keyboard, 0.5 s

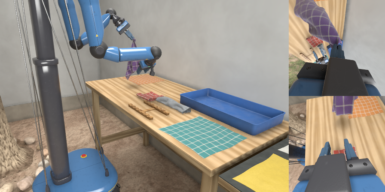R -13 302 1391, -35 64 69, 86 -8 51, 45. L -88 102 1606, 67 74 -3, 72 -64 26, 2. Base. Camera 478, 0 32 95, 100 -1 0

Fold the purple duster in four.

L> x2
